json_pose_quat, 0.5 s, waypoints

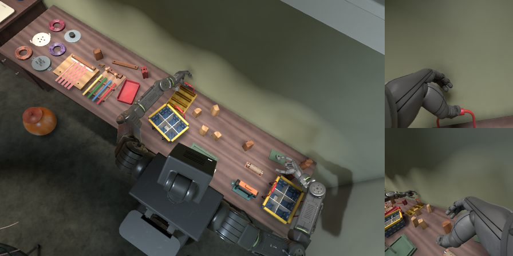R 470 -330 262, -21 79 -57, 96 26 0, 46, tips 13 10 105, 20 69 106, 5 69 106, -8 34 55, -18 33 50. L 675 321 143, 44 -52 -74, -90 -26 -36, 40, tips 13 -13 104, 20 -66 105, 5 -66 105, -9 -33 56, -18 -33 50. Base. Camera -28 -17 1370, 35 12 -93, 54 -84 10
{"right": {"position": [0.470, -0.330, 0.262], "rotation": [0.367, -0.538, -0.705, -0.282], "gripper": 0.046, "thumb": [0.013, 0.010, 0.105], "index": [0.020, 0.069, 0.106], "middle": [0.005, 0.069, 0.106], "ring": [-0.008, 0.034, 0.055], "little": [-0.018, 0.033, 0.050]}, "left": {"position": [0.675, 0.321, 0.143], "rotation": [0.057, 0.707, -0.607, 0.358], "gripper": 0.040, "thumb": [0.013, -0.013, 0.104], "index": [0.020, -0.066, 0.105], "middle": [0.005, -0.066, 0.105], "ring": [-0.009, -0.033, 0.056], "little": [-0.018, -0.033, 0.050]}, "base": [0.000, 0.000, 0.000]}

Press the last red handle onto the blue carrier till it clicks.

{"right": {"thumb": [0.013, 0.009, 0.105], "ring": [-0.009, 0.034, 0.055], "little": [-0.018, 0.033, 0.049]}, "left": {"position": [0.675, 0.321, 0.101], "gripper": 0.022, "thumb": [0.013, -0.022, 0.104], "index": [0.020, -0.056, 0.105], "middle": [0.005, -0.056, 0.105], "little": [-0.018, -0.033, 0.049]}}
